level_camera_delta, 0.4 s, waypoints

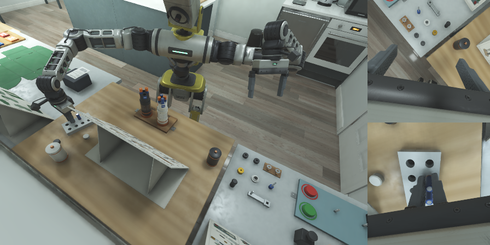R -496 661 561, 0 100 0, -83 0 56, 13. L 336 400 509, 7 88 -47, -99 0 -16, 110. Base. Camera 704, 5 75 66, 100 -7 0

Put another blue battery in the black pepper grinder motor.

R510457495500498500495
